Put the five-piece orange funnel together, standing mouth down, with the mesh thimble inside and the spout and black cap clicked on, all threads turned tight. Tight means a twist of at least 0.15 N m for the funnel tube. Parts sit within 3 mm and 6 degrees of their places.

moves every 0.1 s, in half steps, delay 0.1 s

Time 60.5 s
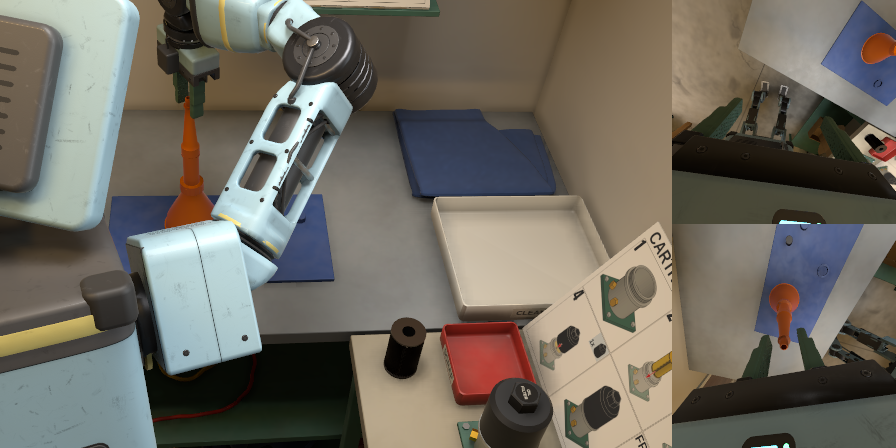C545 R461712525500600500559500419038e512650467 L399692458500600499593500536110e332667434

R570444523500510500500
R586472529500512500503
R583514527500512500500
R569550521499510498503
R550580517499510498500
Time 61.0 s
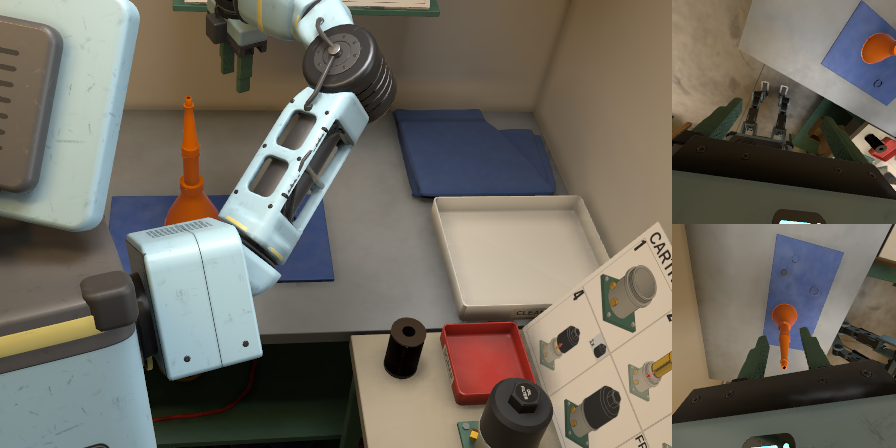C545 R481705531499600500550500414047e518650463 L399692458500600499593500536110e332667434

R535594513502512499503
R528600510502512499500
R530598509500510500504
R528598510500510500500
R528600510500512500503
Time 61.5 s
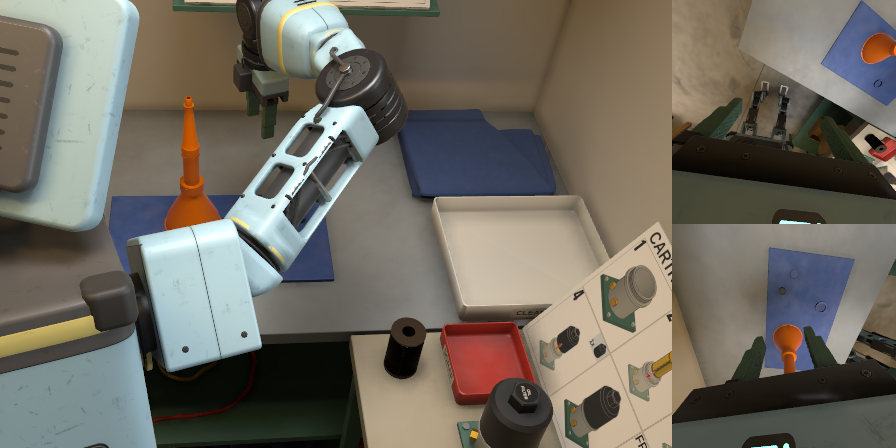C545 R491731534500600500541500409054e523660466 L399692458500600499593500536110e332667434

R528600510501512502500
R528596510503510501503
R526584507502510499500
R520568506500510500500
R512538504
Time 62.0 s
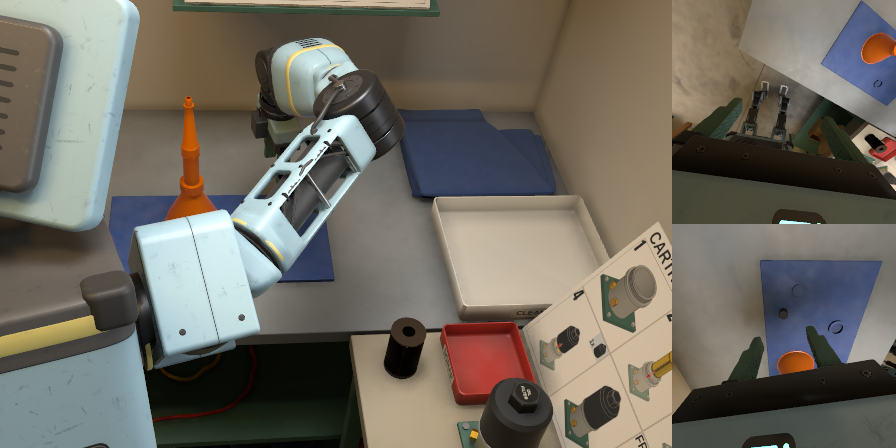C545 R498756537500600500532500405060e523670470 L399692458500600499593500536110e332667434

R503512501500502500500
hold
hold
R500534500500500500493
R498566501500500500487
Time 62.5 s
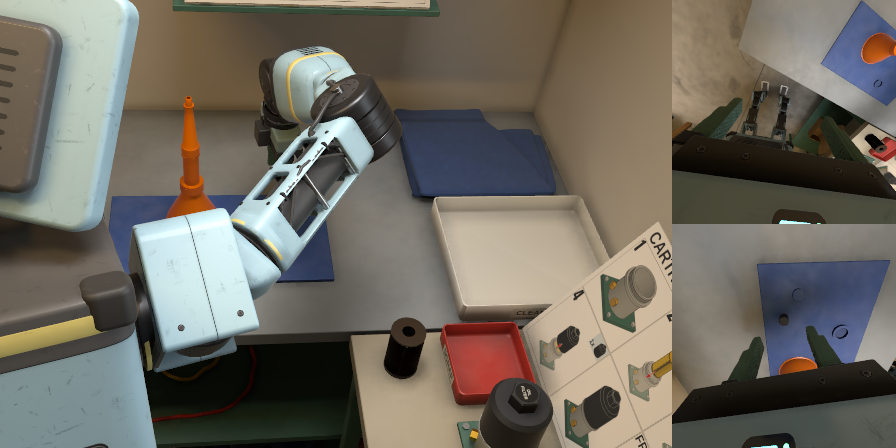C545 R499760537500600500530500405060e522673471 L399692458500600499593500536110e332667434

R498578501
R498570501503500501494
R499556498
R500540500
R500520500500500500500
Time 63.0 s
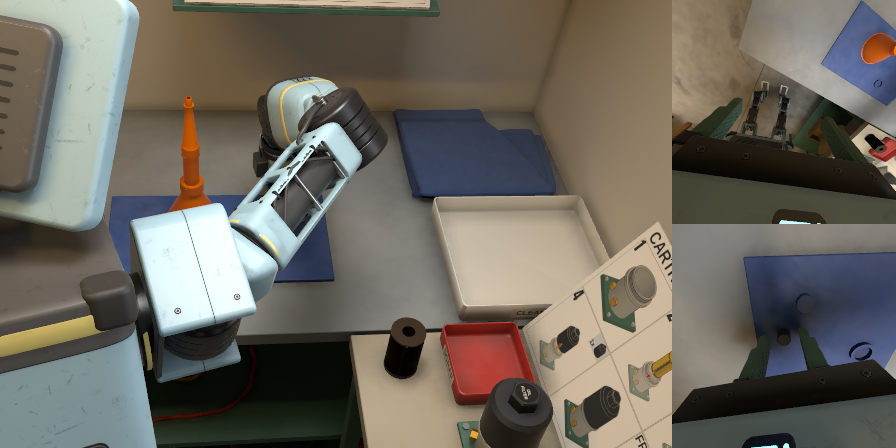C545 R499779537500600500530500405041e519681475 L399692458500600499593500536110e332667434

R500506500
hold
hold
R500500500500500500468
hold
hold
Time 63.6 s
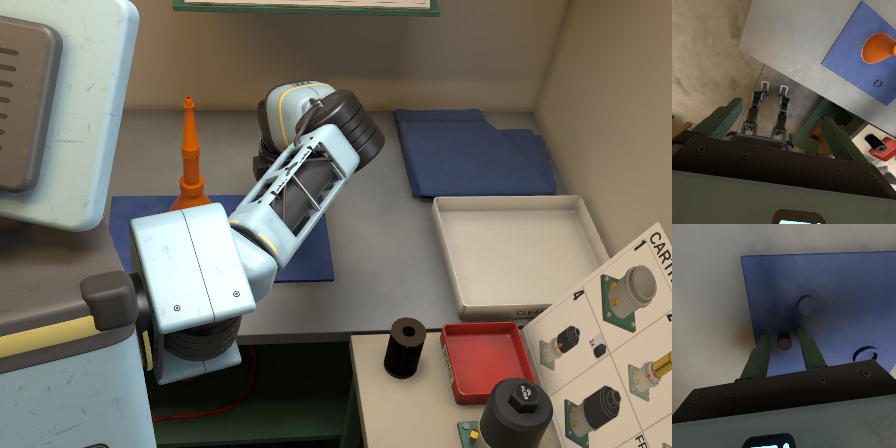C545 R499780537500600500530500405032e518682475 L399692458500600499593500536110e332667434

hold
hold
hold
R499496498
R497468499
R496436498
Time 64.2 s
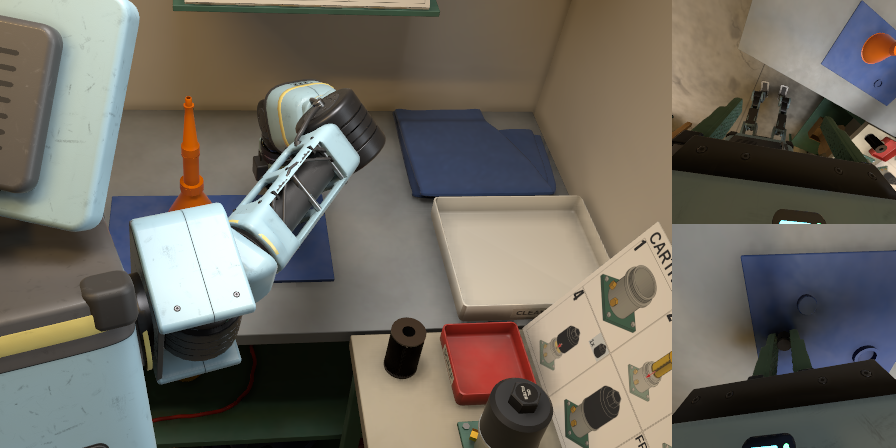C545 R499779537500600500530500405018e518682475 L399692458500600499593500536110e332667434

R492414498
R489406495
R485402495
R484402494
R484402494
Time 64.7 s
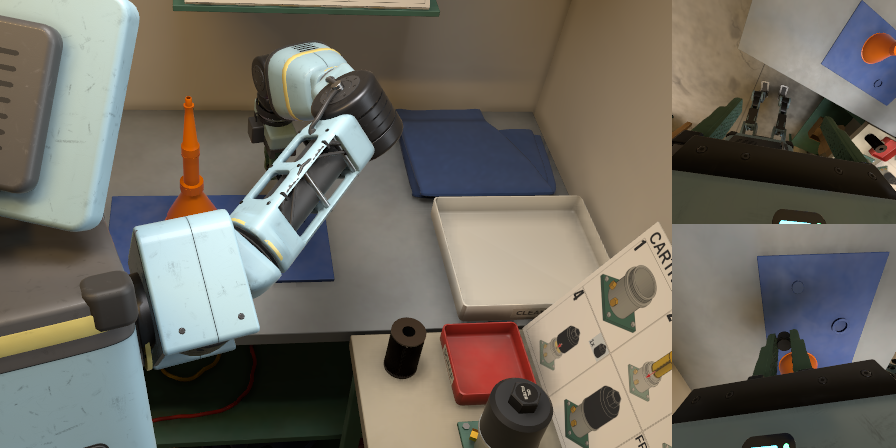C545 R496754536500600501530501405018e522671470 L399692458500600499593500536110e332667434

R485402495
R485402495
R484402494e502470484
R484402494
R485402495
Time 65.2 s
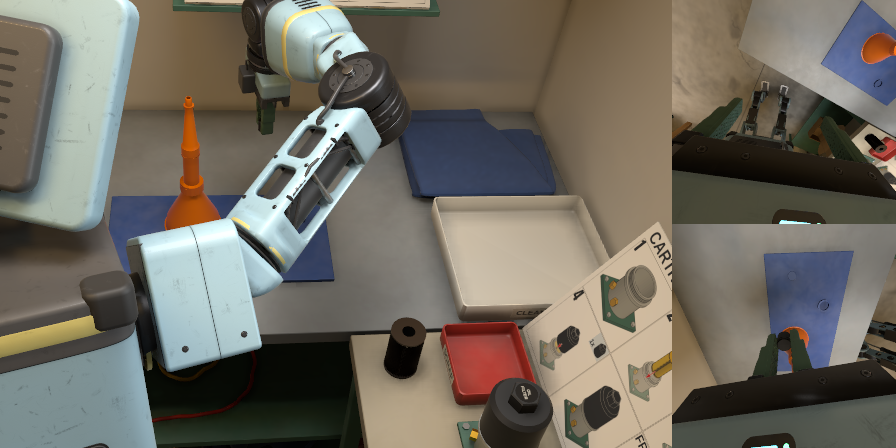C545 R491727534500600501530501404018e524661465 L399692458500600499593500536110e332667434

R477404494
R466410489
R446428483
R427448476
R415472472
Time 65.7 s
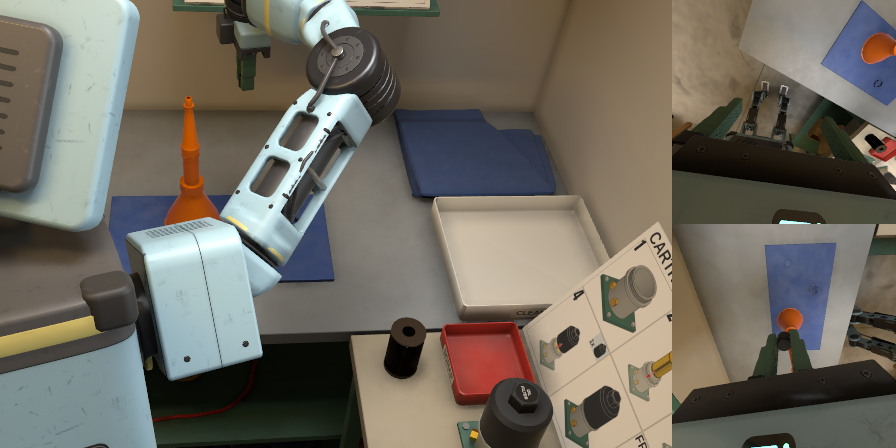C545 R481704531500600501530501404018e519651463 L399692458500600499593501536110e332667434

R412490472
R424500476
R442500481
R470500491
hold
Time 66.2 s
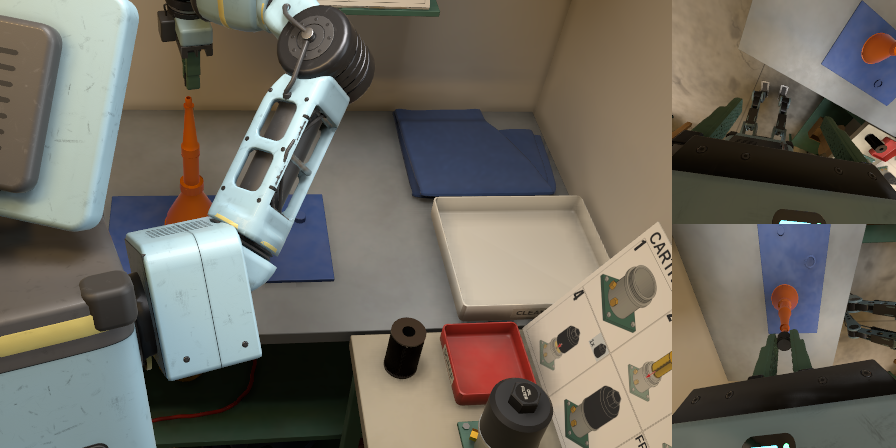C545 R461702525500600501530501405018e510645464 L399692458500600499593500536110e332667434

R500502500
hold
hold
R502504499
R502508499
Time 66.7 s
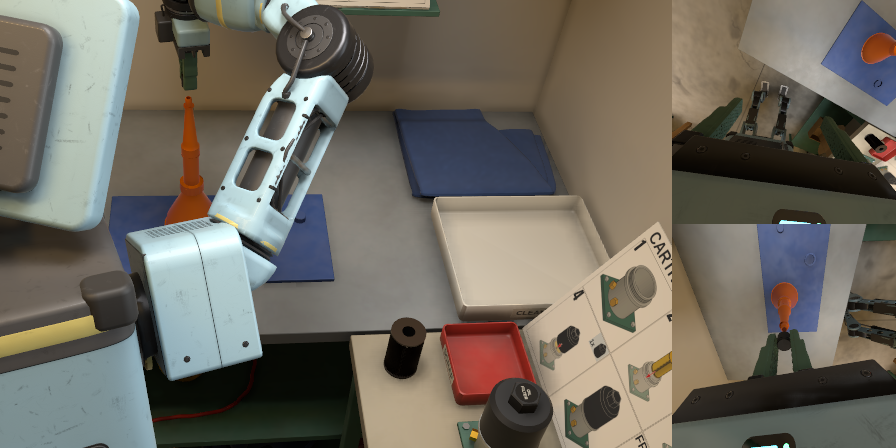C545 R461702525500600501530501405018e510644464 L399692458500600499593500536110e332667434

R503512501
R503512501
R501512502
R500510500
R500510500
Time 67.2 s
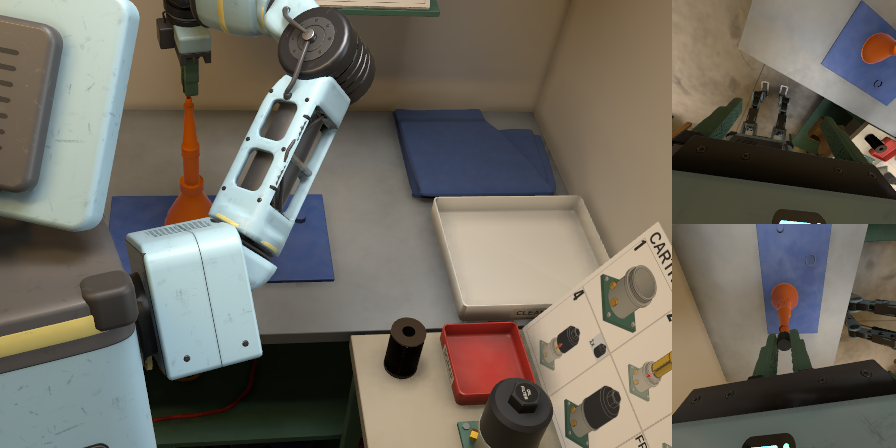C545 R461705525500600500530500405018e510645464 L399692458500600499593500536110e332667434

R500510500
R502512499
R502512499
R500512500
R498512501
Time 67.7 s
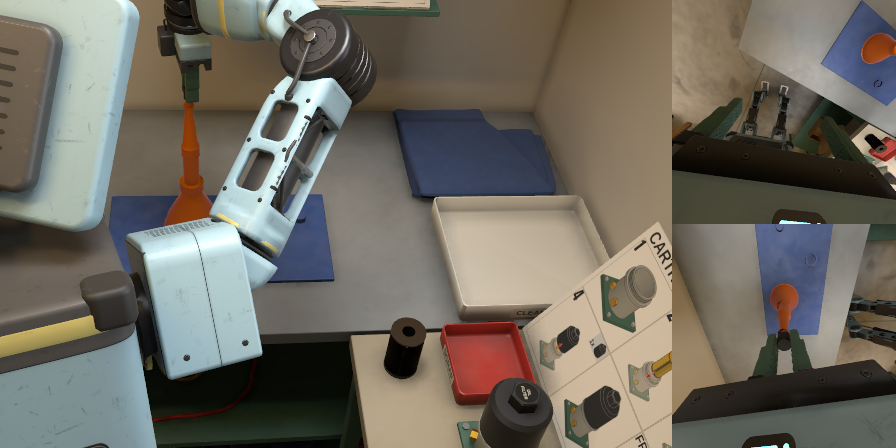C545 R462708525500600501530501405018e511646465 L399692458500600499593500536110e332667434

R500512500
R500500500
R501500502
hold
hold
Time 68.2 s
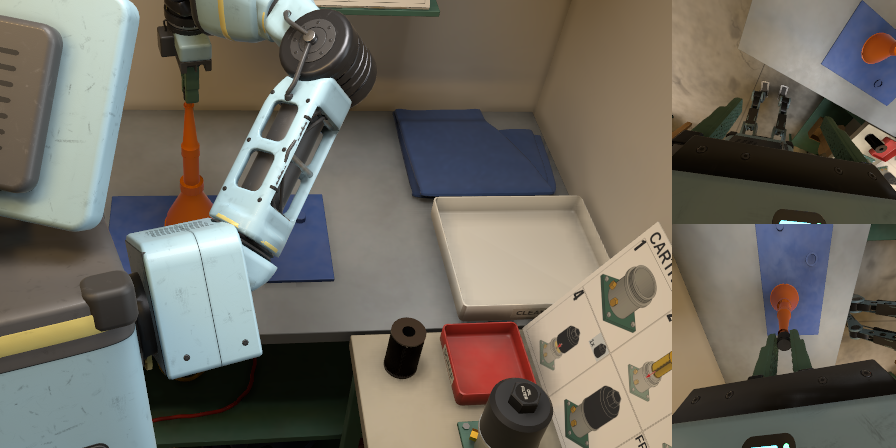C545 R462708525500600501530501404018e511646465 L399692458500600499593500536110e332667434

hold
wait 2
R500498500
R500492500
R500488500
R498490501
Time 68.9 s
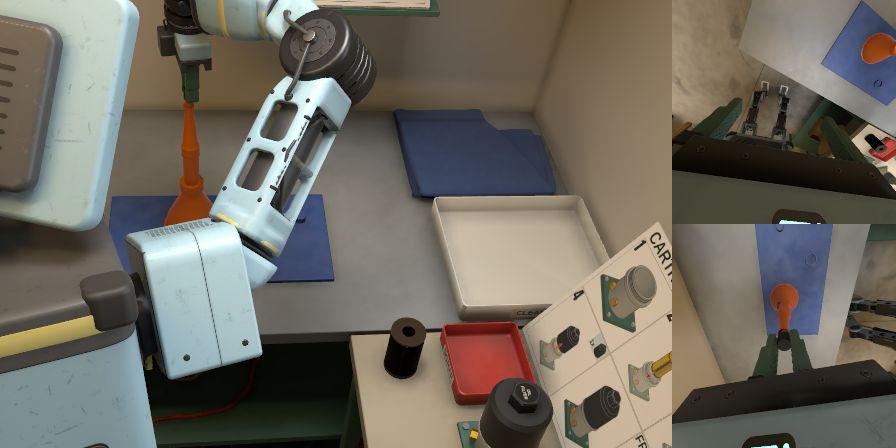C545 R462707525500600501530501404018e511646465 L399692458500600499593500536110e332667434

R498494501
R498500501
R498506501
R500512500
R500512500
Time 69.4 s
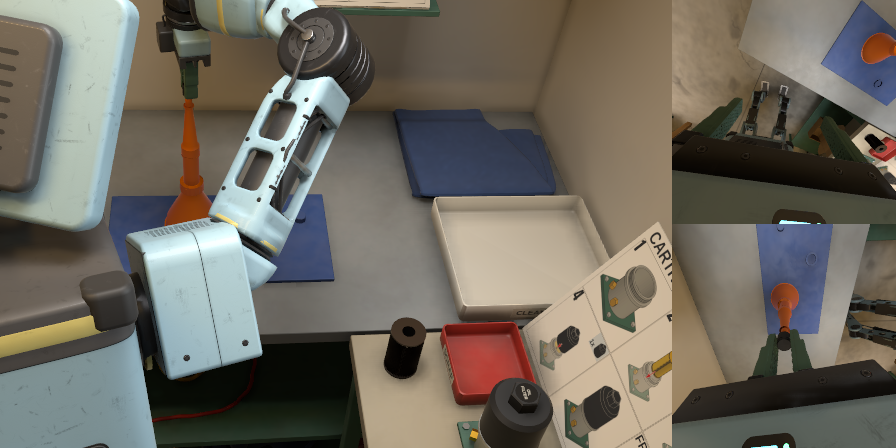C545 R461706525500600501530501405018e510646465 L399692458500600499593500536110e332667434

R500512500
R500512500
R500512500
R500512500
R500512500
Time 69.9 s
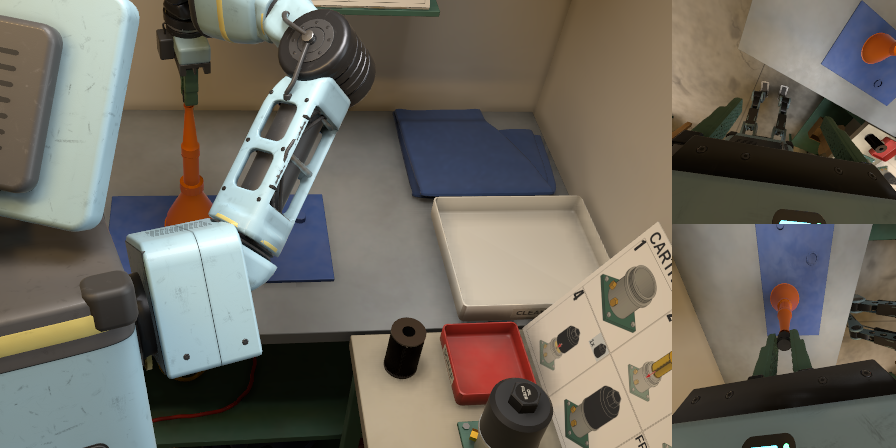C545 R461710525500600501530501405018e510647465 L399692458500600499593500536110e332667434

R500510500
R500510500
R500514500
R500500500
hold
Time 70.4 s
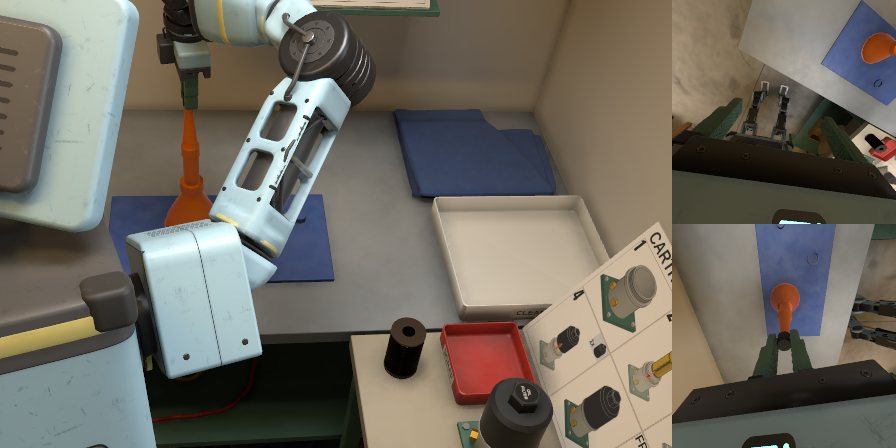C545 R461712525500600501530501405018e511647466 L399692458500600499593500536110e332667434

hold
hold
hold
hold
R501500502500500500519
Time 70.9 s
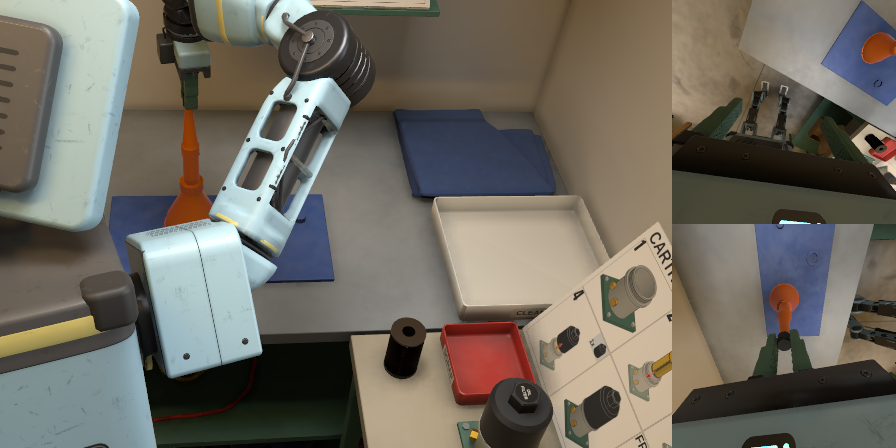C545 R461711525500600501530501405018e511647466 L399692458500600499593500536110e332667434

hold
hold
hold
hold
hold
R501468497500500500507
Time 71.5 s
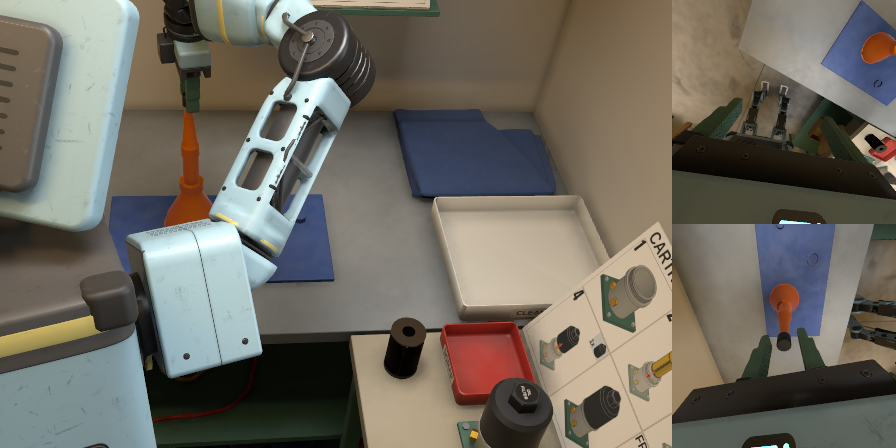C545 R461711525500600501530501405037e511647466 L399692458500600499593500536110e332667434

R501440487500500500517
R504444455
R509470420499500498510
R513486403
R514494402500500500507
